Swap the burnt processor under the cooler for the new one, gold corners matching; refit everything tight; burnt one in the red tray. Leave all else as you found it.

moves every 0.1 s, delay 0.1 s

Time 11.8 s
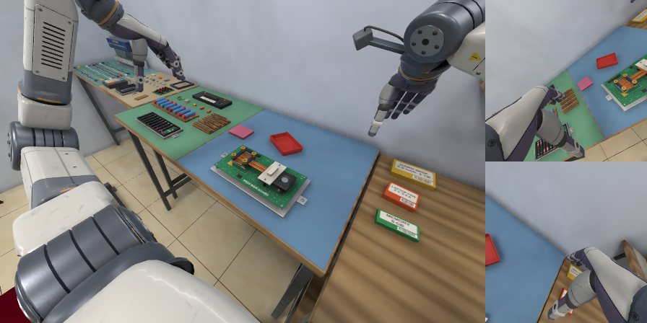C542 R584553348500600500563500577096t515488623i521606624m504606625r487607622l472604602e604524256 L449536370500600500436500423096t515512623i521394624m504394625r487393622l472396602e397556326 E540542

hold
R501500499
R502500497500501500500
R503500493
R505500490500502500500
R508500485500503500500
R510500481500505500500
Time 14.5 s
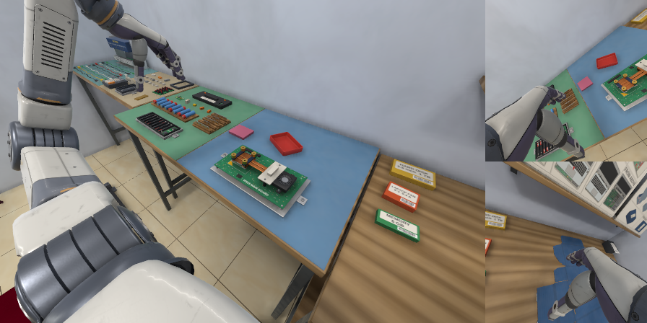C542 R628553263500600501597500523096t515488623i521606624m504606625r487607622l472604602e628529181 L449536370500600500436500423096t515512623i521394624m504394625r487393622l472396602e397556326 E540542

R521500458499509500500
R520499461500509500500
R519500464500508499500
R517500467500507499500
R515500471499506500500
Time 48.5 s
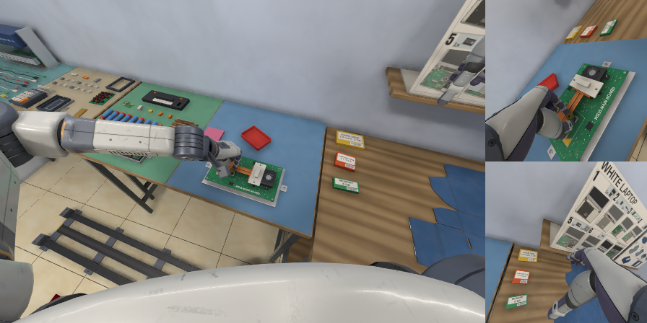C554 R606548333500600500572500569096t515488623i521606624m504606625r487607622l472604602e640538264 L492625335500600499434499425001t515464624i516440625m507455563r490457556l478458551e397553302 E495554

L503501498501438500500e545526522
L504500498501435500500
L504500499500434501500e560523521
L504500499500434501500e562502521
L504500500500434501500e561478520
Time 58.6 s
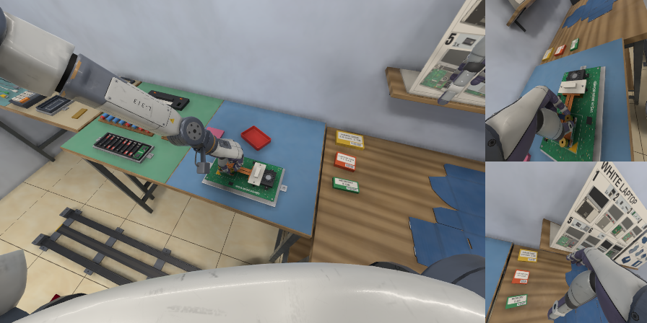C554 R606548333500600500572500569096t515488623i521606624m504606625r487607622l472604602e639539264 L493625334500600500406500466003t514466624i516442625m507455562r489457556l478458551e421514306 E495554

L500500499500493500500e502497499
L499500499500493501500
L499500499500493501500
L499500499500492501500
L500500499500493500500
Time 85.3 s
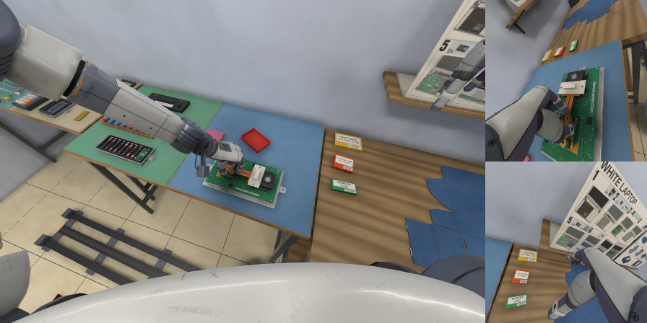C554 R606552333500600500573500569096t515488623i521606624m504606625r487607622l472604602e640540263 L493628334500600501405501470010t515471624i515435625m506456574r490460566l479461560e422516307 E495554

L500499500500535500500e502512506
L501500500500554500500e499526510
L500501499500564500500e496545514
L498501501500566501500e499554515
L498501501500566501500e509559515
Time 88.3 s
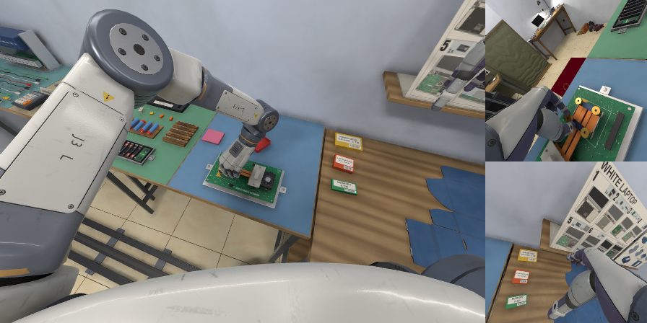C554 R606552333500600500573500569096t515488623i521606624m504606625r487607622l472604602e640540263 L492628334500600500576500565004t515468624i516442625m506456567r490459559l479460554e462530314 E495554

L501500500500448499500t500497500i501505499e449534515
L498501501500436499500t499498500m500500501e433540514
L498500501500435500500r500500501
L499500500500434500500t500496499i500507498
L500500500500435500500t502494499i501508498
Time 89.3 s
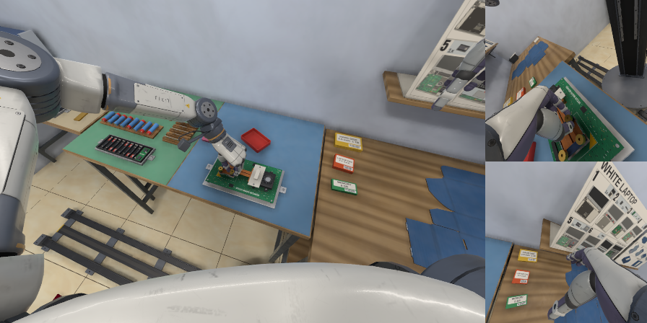C554 R606551333500600500572500569096t515488623i521606624m504606625r487607622l472604602e640540263 L493628334499600499409500541003t514467624i516442625m507455564r490457557l478459552e419534312 E495554

L500499500501440500500m500499499
L499499500501460500500l500499500
L498500500501480500500
L498500500501491500500t503492498
L498500500500493500500t503494499i501507498
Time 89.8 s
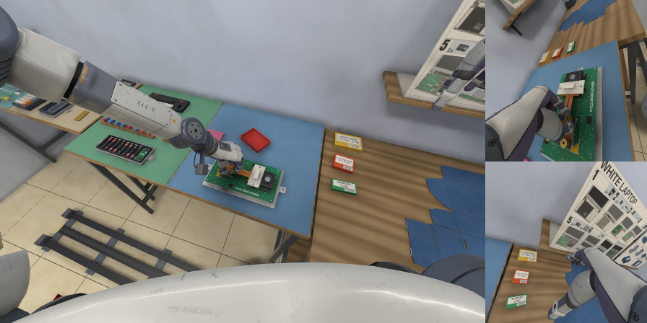C554 R605552333500600500573500569096t515488623i521606624m504606625r487607622l472604602e639540263 L493628334500600500404500471003t514467624i516442625m507455563r490457556l478458551e420518308 E495554

L499499500500494500500t503493498i501509497
L500499500501494500500t503492498i502510497
L500499500501493500500t502491497i502511496e500498499
L499500499500493500500t502494498i501509497
L499500499499493501500t501497499i500505499
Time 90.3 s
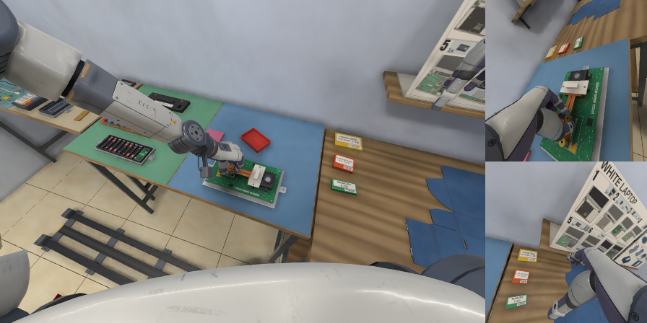C554 R606552333500600500572500569096t515488623i521606624m504606625r487607622l472604602e640540263 L493628334501600501408501461004t515467624i516442625m507455563r490457556l478458551e422516307 E495554

L499500499500492501500t502497499m500501502r500501501l501501501e498500500
L499500500500493500500t502496499i501507498
L499500499500493500500
L499500500500493500500t501496499r500500501
L499500500500492500500t501495499i501508497
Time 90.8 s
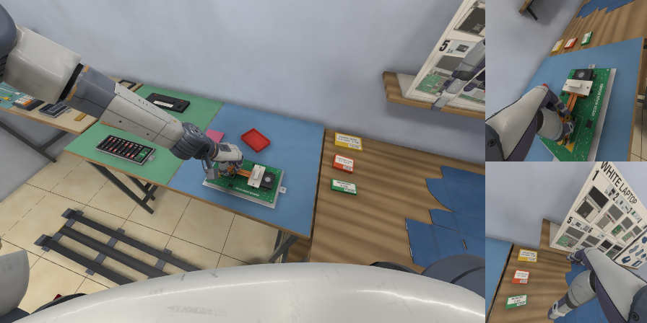C554 R606552333500600500572500569096t515488623i521606624m504606625r487607622l472604602e640540263 L493628334500600500414500450003t516467624i516441626m507456565r490458557l478459552e421517307 E495554

L499500500500492500500t501494499i502510497m500500499r500500499
L499500500500493500500t501493498i502511496
L499500500500493500500t501492497i502512496r499499498l500499499
L499500500500488500500m500499499
L500500500500468500500i501510497
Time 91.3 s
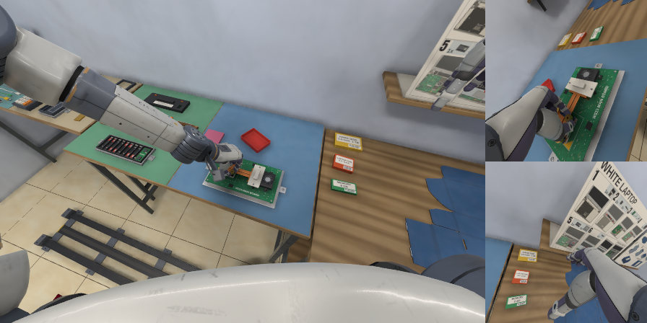C554 R606552333500600500572500569096t515488623i521606624m504606625r487607622l472604602e640540263 L492628334500600500421500439003t516466623i516441625m507455564r490457556l478458551e420517307 E495554

L500500500500449500500t501492498
L500500500500439500500t501493498
L500500500500439500500t501491498i502511496e513541516
L500500500500439500500e516548517
L499501500500438500500
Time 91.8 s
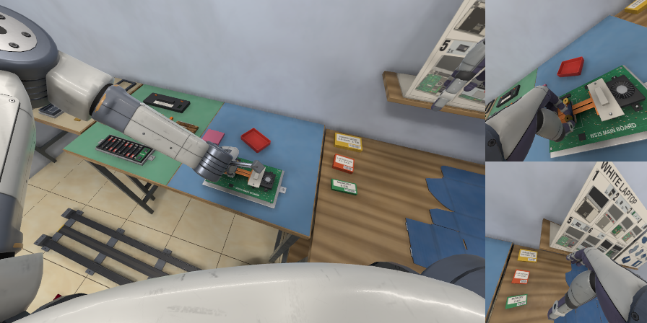C554 R606552333500600500573500569096t515488623i521606624m504606625r487607622l472604602e640540263 L492627335500600500496500400003t516467624i516442625m507455563r489457556l478458551e424527312 E495554

L500500500500436500500e538531513
L500500499500435501500
L500500499500434501500e536526506
L500501499500436501500
L501498499500455500500
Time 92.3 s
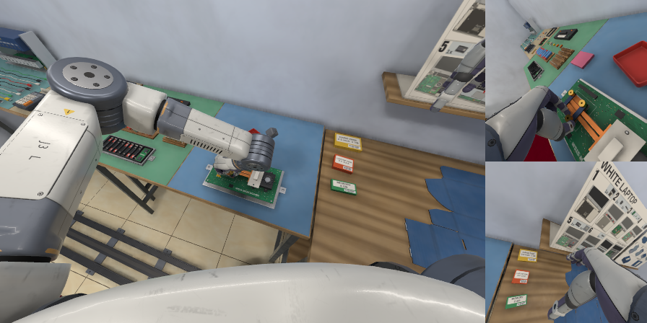C554 R606552333500600500573500569096t515488623i521606624m504606625r487607622l472604602e640540263 L492628334500600500587500450003t516467624i516442625m507455563r489457556l478458551e438544318 E495554

L500496499499479500500
hold
L500498500500500500500t500493498i501509497
Lt499496499i500506498
Lt499497499i500504499m500501501r500501501l501501501
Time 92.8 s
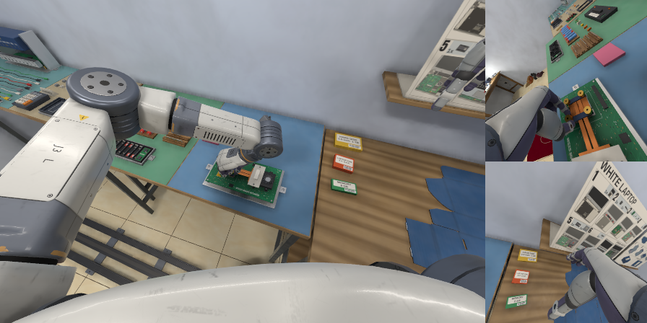C554 R606552333500600500573500569096t515488623i521606624m504606625r487607622l472604602e640540263 L492627334500600500597500477004t516467624i516442625m507455563r489457556l478458551e442549318 E495554

Lt500497499m500501502r500501502l501501502
Lm500501503
L500498500t501496499r500500502
L500496500
L500493500
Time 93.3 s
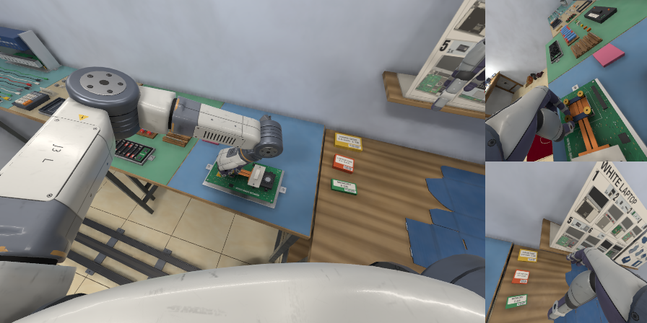C554 R606552333500600500572500569096t515488623i521606624m504606625r487607622l472604602e640540263 L493626334500600500597500477004t515468624i516441625m507456566r490458559l478459553e442549318 E495554

L500492500
L500493500
L500495500
hold
hold
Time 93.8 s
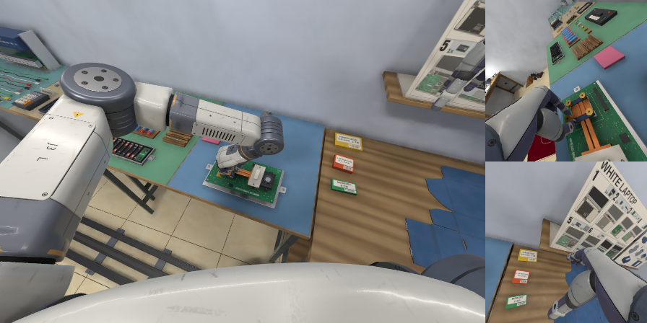C554 R606552333500600500573500569096t515488623i521606624m504606625r487607622l472604602e640540263 L493623334500600500597500477004t515468624i516441625m507456566r490458559l478459553e442547318 E495554

hold
L496499500500507500500
L491498501500516500500
L482497502500531500500e474479496
L475498503500544500500
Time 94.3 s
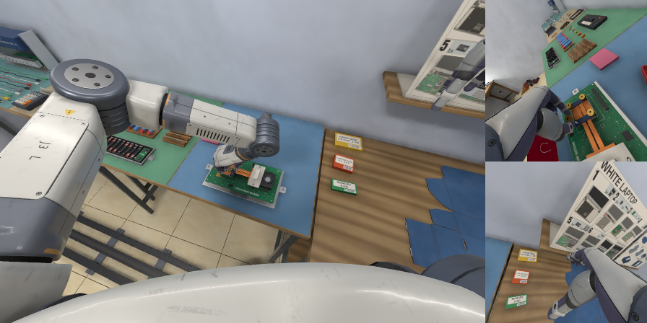C554 R606552333500600500572500569096t515488623i521606624m504606625r487607622l472604602e640540263 L490623335500600500593500464004t515468624i516441625m507456566r490458559l478459553e439545318 E495554

L470499503500553500500t501495499i501506499r500501500l500500501
L468501503500556500500t501494498i501507498e437477481
L468506503500557500500t500493498i501508497m500500499r500500499l500500499e435481475
L468512503500557500500t500491498i501509497m500499498r500499498e429496468
L468518502500558500500t501490497r500499498l500499498e420519458
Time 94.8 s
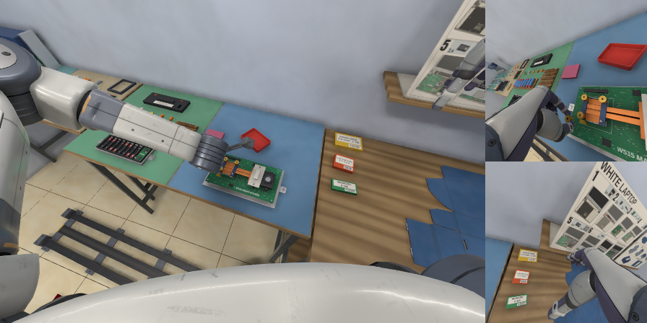C554 R606551333500600500572500569096t515488623i521606624m504606625r487607622l472604602e640540263 L476624336500600500529500404003t515468624i516442625m507456566r490458559l478459553e414534310 E495554

L468522503500557500500t502489497i502510497m500500498r500499498e427524454
L470523503500550500500e444521458
L476522504501540499500t501490497i502511496l501500499e463517468
L485521502500525499500e478521480
L493519502500512500500e490522491
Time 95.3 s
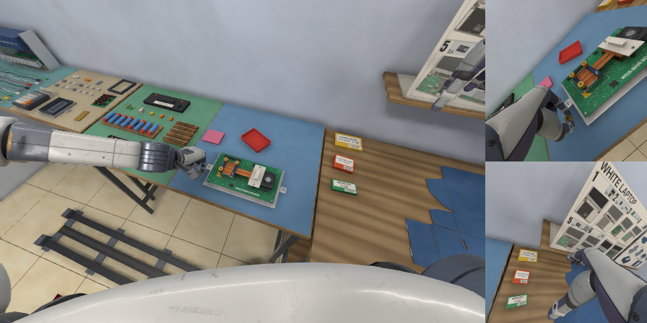C554 R606552333500600500572500569096t515488623i521606624m504606625r487607622l472604602e640540263 L462634337499600500449500414003t515467624i516442625m507455563r490457556l478458551e385542292 E495554

L498514501500504500500
L499510501t501493498i501506498
Lt500498499i500502499
Lt500501500i500499500
L501500500t500503500i500497500
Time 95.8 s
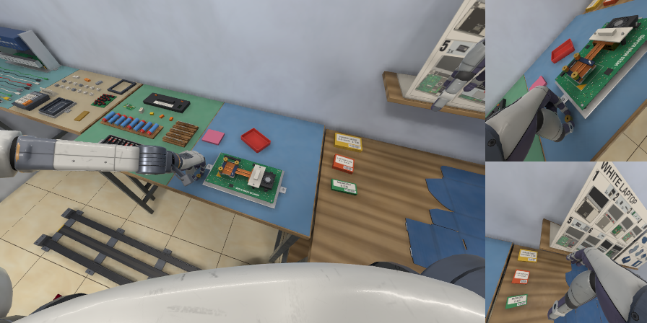C554 R606552333500600500572500569096t515488623i521606624m504606625r487607622l472604602e640540263 L461639338500600500443500418004t515468624i516441625m507455563r490457556l478458551e382549289 E495554

Lt500504500i500496500
hold
Lt500501500i499496500m500500502r500501502l500501503
Lm500501507r500502506
Lr500501505l501502506
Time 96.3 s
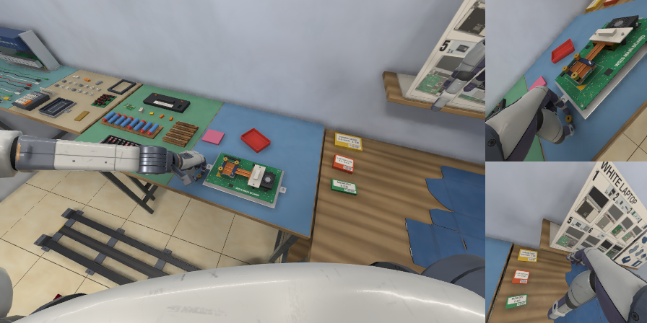C554 R606552333500600500572500569096t515488623i521606624m504606625r487607622l472604602e640540263 L461639338500600500443500418010t515472624i516436625m507456565r490458558l478459553e382549289 E495554

Lm499500503
Lm499500502r500500502l500500503
Lt500500501m500500502r500500502l500500502
Lm500500502r500500502
Lm500500502r500500502
L500498500m500500502l500500501
L500494500m500500502r500501501
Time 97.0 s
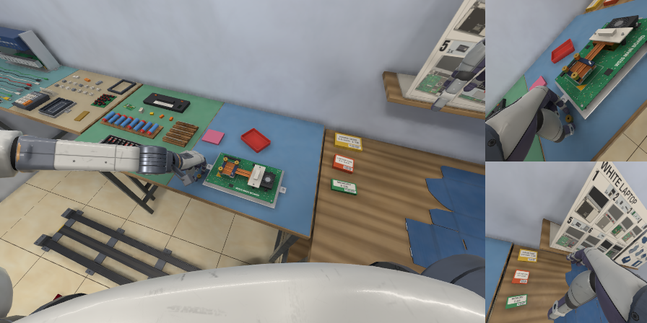C554 R606552333500600500573500569096t515488623i521606624m504606625r487607622l472604602e640540263 L461639338500600500443500418011t515471625i515435625m506457572r490459564l478461559e382549289 E495554

L503486500502502502500m500500502r500501501
L509476501505506506500
L522470502511515513500t500501500i499499500
L537468502520525521500e534474529
L548474502528533525500i500499500e545480536
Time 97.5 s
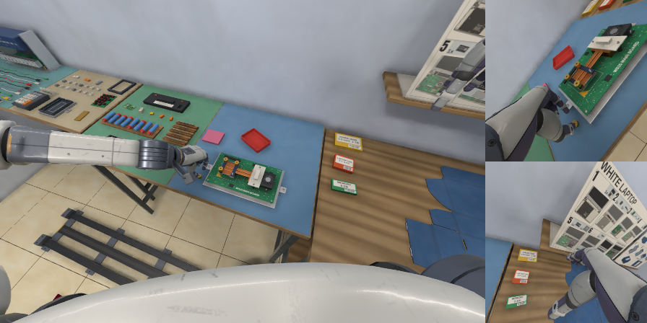C554 R606552333500600500573500569096t515488623i521606624m504606625r487607622l472604602e640540263 L465631338492599507436500423011t515472625i515434625m506457574r490460566l478461559e384543292 E495554

L552483503535536525500e546496535
L551494503538537520500e542513530
L548502502540536515500e527534521
Re500501501 L539507502535531509500e513545510
L526512502525522505500e504542503
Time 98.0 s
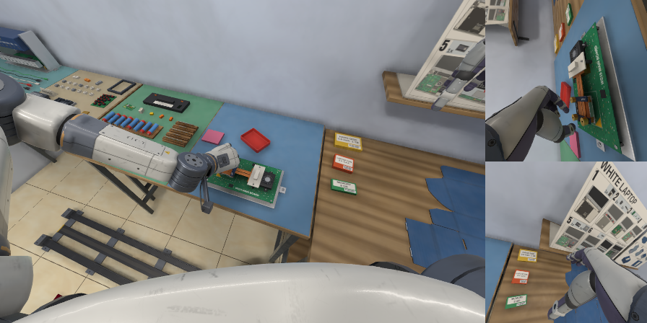C554 R605552333500600500572500569096t515488623i521606624m504606625r487607622l472604602e640540263 L488623342480570569404500473012t515472625i515433626m506457574r490460566l478460559e404543307 E495554

L514513502515513502500e499530499
L506515500e498525497
L501513500e495519496
L499509501e494516495
L499505501
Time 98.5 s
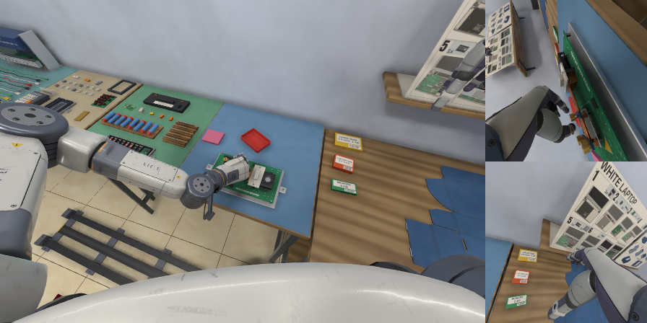C554 R606552333500600500572500569096t515488623i521606624m504606625r487607622l472604602e640541263 L496628343494550587400499494012t515472625i515433626m506457574r490460566l478460559e405559307 E495554

hold
hold
hold
Lt500494500i500505500
hold
Lt500494500i500506500
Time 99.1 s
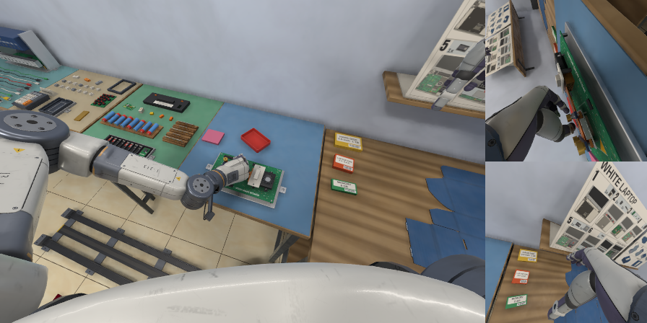C554 R606552333500600500572500569096t515488623i521606624m504606625r487607622l472604602e640541263 L496629343494550586400500494008t515469625i515436626m506457574r490460566l478460559e404561306 E495554

Lt500494500i500506500
Lt500496500i501506500
Lt503479492i504520492m500500499r500500499l501500499
Lt506460478i508537477m500500497r500500497l501500497
Lt509449463i511548462
